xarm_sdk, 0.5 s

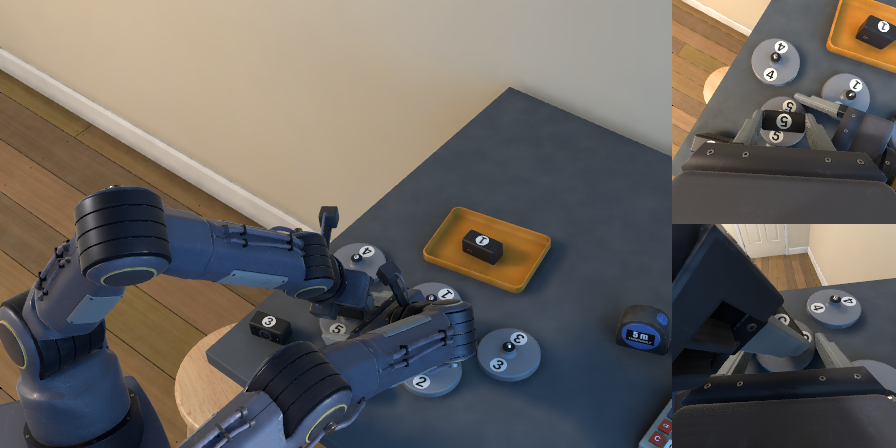R 462 258 887, -49 70 -52, 82 57 0, 89. L 456 265 926, 25 44 -86, 87 -50 0, 59. Camera 357 -824 2162, 7 71 -70, 97 -20 -11
right.set_servo_cartesian([462.4, 257.6, 886.6, -179.8, -58.5, 124.8])
right.set_gripper_position(685)
left.set_servo_cartesian([456.2, 264.8, 926.2, -179.8, -30.2, 60.2])
left.set_gripper_position(458)

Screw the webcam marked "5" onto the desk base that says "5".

right.set_servo_cartesian([462.4, 257.9, 886.9, -180.1, -58.5, 125.1])
right.set_gripper_position(561)
left.set_servo_cartesian([455.4, 265.3, 925.3, -179.7, -29.6, 16.3])
left.set_gripper_position(365)
